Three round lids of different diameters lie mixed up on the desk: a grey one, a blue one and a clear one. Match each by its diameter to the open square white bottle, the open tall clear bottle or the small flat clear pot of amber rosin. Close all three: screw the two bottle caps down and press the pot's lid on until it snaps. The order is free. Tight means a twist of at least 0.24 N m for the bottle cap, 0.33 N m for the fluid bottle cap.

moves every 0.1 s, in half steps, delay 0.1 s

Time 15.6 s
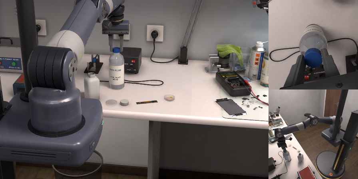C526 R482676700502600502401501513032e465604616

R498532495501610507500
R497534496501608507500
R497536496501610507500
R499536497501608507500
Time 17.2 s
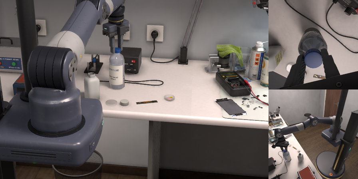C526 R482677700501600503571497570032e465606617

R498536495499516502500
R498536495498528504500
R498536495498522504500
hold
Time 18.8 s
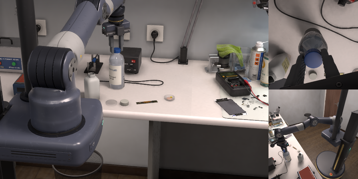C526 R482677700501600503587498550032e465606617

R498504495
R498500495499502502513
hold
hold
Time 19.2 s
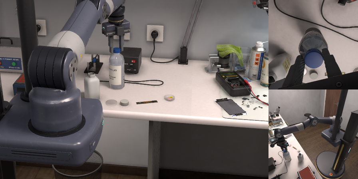C526 R482677700500600502587499549040e465605616

hold
hold
hold
R502490496
R502482496
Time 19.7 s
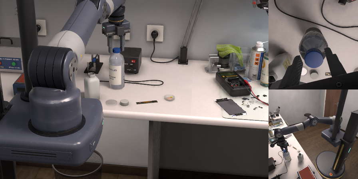C526 R482676700500600502587499548045e466605616

R501478498501496498500
R499482497501494498500
R497490496500496500500
R500496496
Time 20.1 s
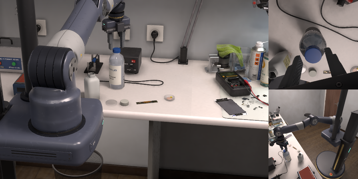C526 R482672700501600502586498551045e465603616

hold
R499500497500500500468
R499500497
hold
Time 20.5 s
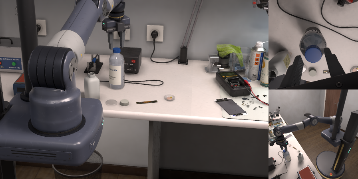C526 R482672700500600502586499551038e465604616

hold
hold
hold
hold
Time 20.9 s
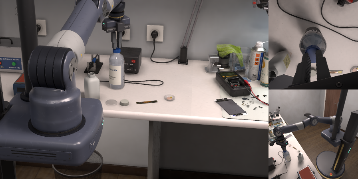C526 R482672700500600502586499551013e465604616

R499510497
R499522497500502500500
R499528497500506500500
R499536497500512500500
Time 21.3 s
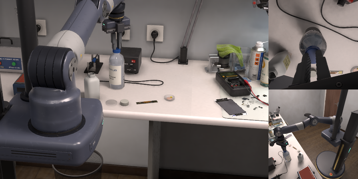C526 R482673700501600502587498550013e465605616

R499538497499520502500
R499538497499526502500
R499538497499528502500
R500538496499528502500
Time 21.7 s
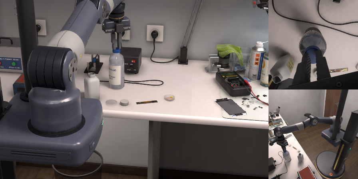C526 R482673700501600503593498537013e466605616

R500538496499522502500
R499538497499516502500
hold
hold
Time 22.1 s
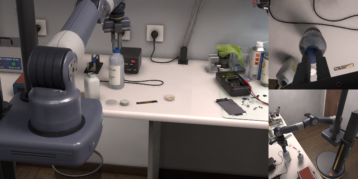C526 R482673700500600503597499525013e466605616

R499538497497508501500
R499538497497514501500
hold
hold
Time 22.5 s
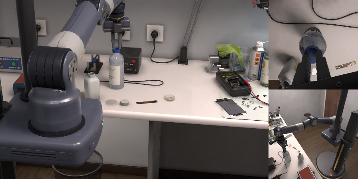C526 R482673700501600502598499520013e466607617

R499524497
R500512496
R500500496
R499490497
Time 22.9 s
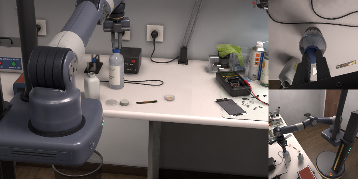C526 R482673700500600501598499519013e466606617

R499488497
R499490497
hold
hold
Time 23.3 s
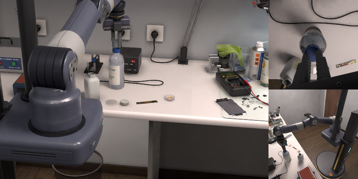C526 R482672700500600501598499519013e466605616

R500512496
R500522496
R499526497502504501500
R499534497500510500500
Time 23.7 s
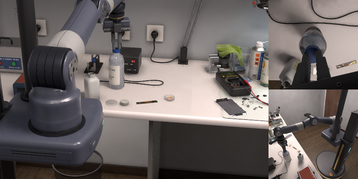C526 R482673700500600502598499519013e466605616

R499544497500522500500
R499550497499528502500
R500552496497520501500
R502502501500500500500
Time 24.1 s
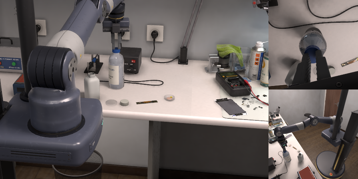C526 R482673700501600503600499504013e465605616

R502502501500494500500
R502502501
hold
hold
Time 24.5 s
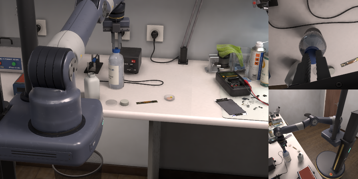C526 R482673701500600503600499507013e465605616

R499498497
R500490496500500500540
R502478492503498499540
R504468484508492497540
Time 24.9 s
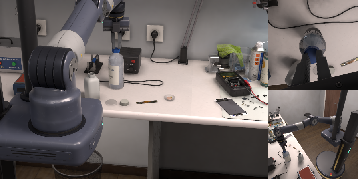C526 R482672701500600503600499507019e465604616

R506474476514476494540
R508488472518460491500
R510498469521444486500
R511504463521424477500
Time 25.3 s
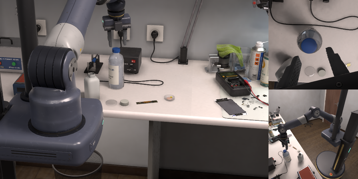C526 R484668696503599515595493529055e465584610

R510510455518410471500
R510516455513406466500
R511520461508406463500
R510520464503406463500
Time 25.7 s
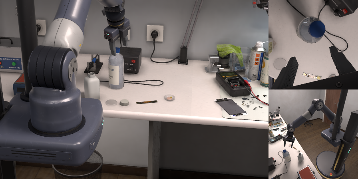C526 R486671687508594532553469579063e465569601

R508520463500406462500
R507520465497408458500
R509522466494408456500
R508524468490408459500
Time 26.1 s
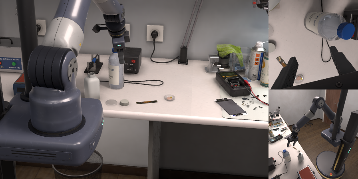C526 R488676680511592539479464591063e466564597

R508524468489410460500
R505526469487410460500
R505526469485408460500
R505528469482408461500
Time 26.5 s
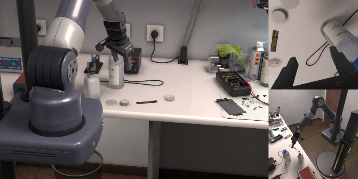C526 R490681673511591539417487555063e467564596

R507530470481408463500
R505532469477406466500
R506534467476406469500
R503538468473406474500
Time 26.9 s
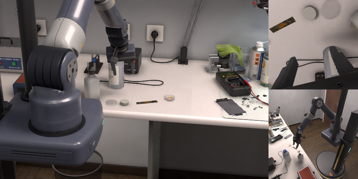C526 R491688667510594533402515487063e469566597

R502542470470404480500
R502546470467402485500
R501546471468410492500
R500540478470430500500
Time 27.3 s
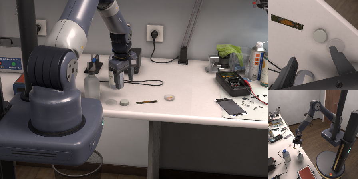C526 R492698660505599516439515422063e472572601

R499534484476452503500
R498526490486472502500
R499518493493488501500
R499508497
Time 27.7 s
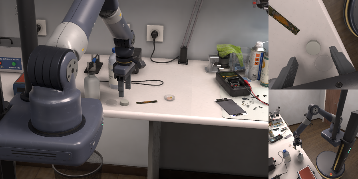C526 R492705657500600501467501405063e474580605

R501502498
hold
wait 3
R499498502
hold
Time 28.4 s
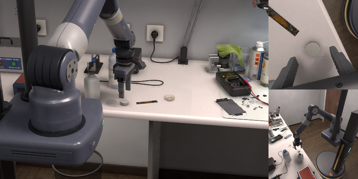C526 R492706657500600500467501405063e475582606

hold
hold
R498512499500500500493
R498526499497498501485
R498534499
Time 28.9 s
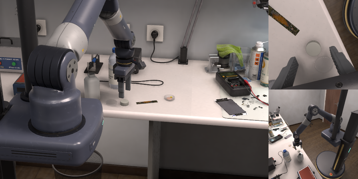C526 R492707658500600500467500405063e475583606

R498536499500500500493
R498534499
R500528500
R499520497
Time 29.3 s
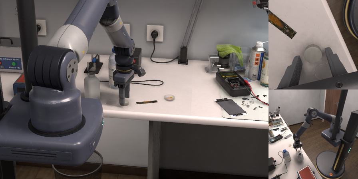C526 R492715658500600499468499405047e475589609

R499512497
R500506500
hold
hold
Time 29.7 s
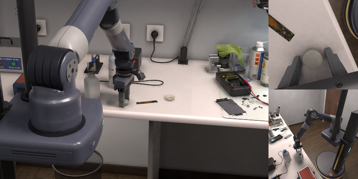C526 R492718658500600499468499405047e475591610

R499498497500500500460
R499498497500500500460
R501498498500500500460
R501498498500500500464
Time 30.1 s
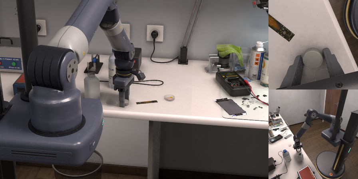C526 R492718658500600499468499405036e475591610

hold
hold
R498480499500498500500
R496456500500492500500
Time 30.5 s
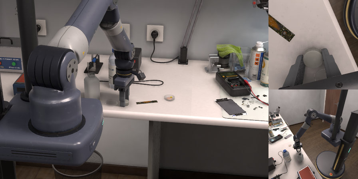C526 R492718658500600499468499405034e476591610

R491434500500474500500
R484422501500456500500
R470412505500438500500
R456412506500426500500
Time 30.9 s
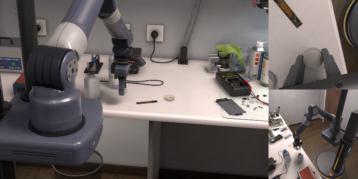C526 R489703658500600499493499400034e473582606

R443420509500418500500
R434430510500414500500
R424444512500412500500
R416454515500414500500
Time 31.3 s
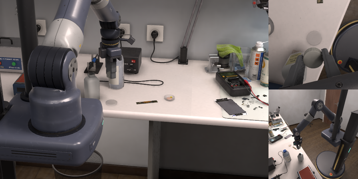C526 R476686661500600500553500415034e465570601

R418470514500426500500
R428486512500442500500
R445500510500462500500
R466506505500480500500
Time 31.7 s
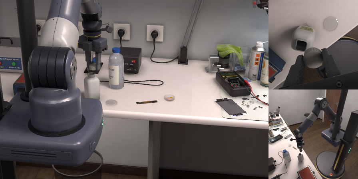C526 R459681664500600499588499453034e455566600

R487504500
R496500498
hold
hold
R504508509502500501500
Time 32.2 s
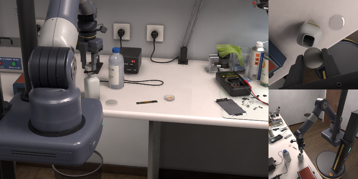C526 R456682664500600499590499457034e452567601

R508516520
R509520523
R508520520
R505518512
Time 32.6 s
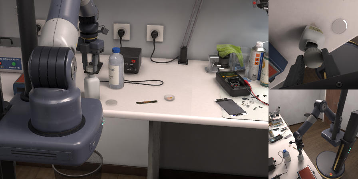C526 R457685668500600500590500457034e453570604

R503516504
R501512498
R499510497
R499510497500498500500
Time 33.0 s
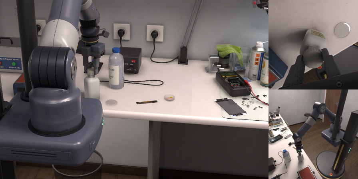C526 R458689670500600500590500457034e453574606

R501512498
R501510498
R501508498
R501506498
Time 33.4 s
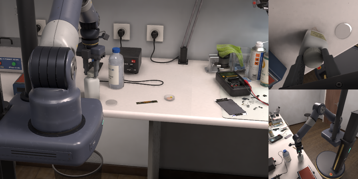C526 R458691669500600500591500458034e453575607

hold
hold
R499510497502528501500
R499514497502556501500
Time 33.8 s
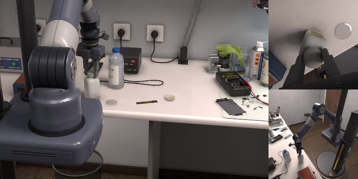C526 R458691670500600500590500456034e453576607

R499518497500580500500
R499522497502596501500
R499524497502602501500
R499526497501602503500
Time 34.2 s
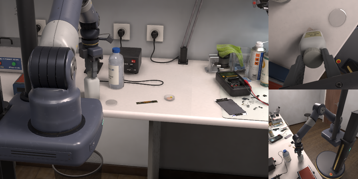C526 R458692670500600500554500416034e453576607

R499528497502604501500
R499528497502606501500
R499528497501604503500
R499528497501604503500
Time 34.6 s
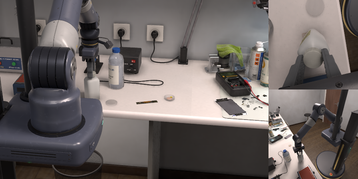C526 R458692670500600500480500402034e453576607

R500528496502604501500
R500528496501604503500
R500528496501604503500
R500530496502606501500
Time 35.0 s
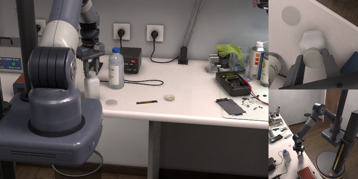C526 R458692670500600500417500444034e453576607

R500530496501606503500
R500532496501604503500
R500534496501604503500
R499536497501604503500
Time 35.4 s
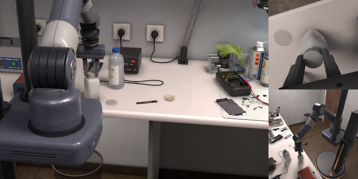C526 R458692670500600500404500528034e453576607

R499536497501606503500
R499538497501604503500
R499538497501604503500
R499538497501604503500
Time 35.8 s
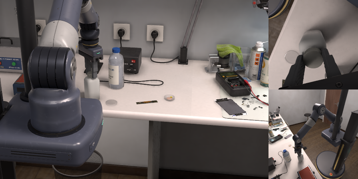C526 R458692670501600500443501582034e453577608

R499538497501594503500
R499538497503584504500
R499538497503568504500
R500538496502558501500
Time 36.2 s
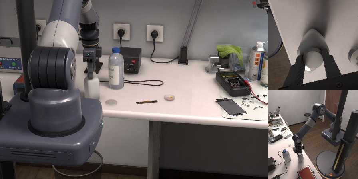C526 R458692670500600499510501599034e453577608

R501538494500544500500
R499538493499532502500
R499538493499520502500
hold
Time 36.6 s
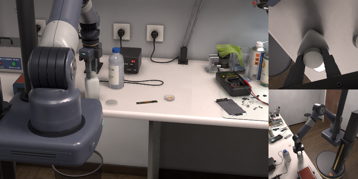C526 R458692670500600500542500591034e453577608

hold
R498522490
R498510490
R498504490
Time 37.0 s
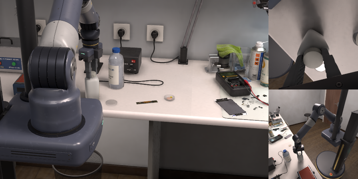C526 R458692670500600500545500589034e453577607

R499500493500500500516
hold
hold
hold
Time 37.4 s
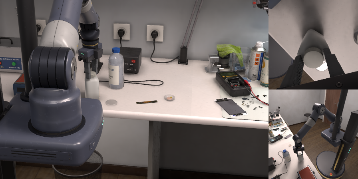C526 R458692670500600500545500589046e453576607

hold
hold
hold
hold
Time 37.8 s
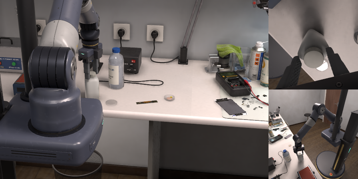C526 R458692670500600500545500589050e453576607

R502500496
hold
R501500498
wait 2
R505492496504502500528
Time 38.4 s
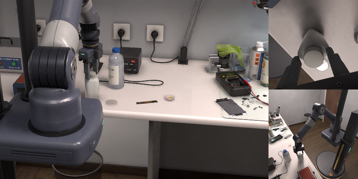C526 R458692669500600500545500589050e453576607

R510486494511504501500
R514488494520508501500
R516496495529510501500
R521500491535516502500
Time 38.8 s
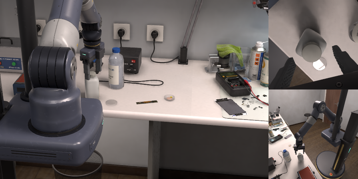C526 R460691669499599511549491587078e455572604

R528504485535524507500
R539514477527534517500
R546524468518544525500
R551530463511550531500
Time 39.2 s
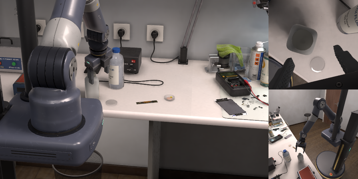C526 R467693665496594533568478570078e460566600

R554538458501554537500
R550542461495548536500
R534536475497532523500
R518526487502516510500
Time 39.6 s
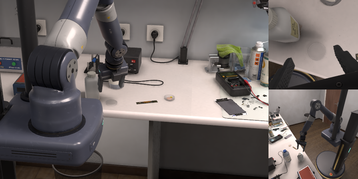C526 R478701657486592537592498540078e472571600

R507512495
hold
R498498499500500500500
hold
hold
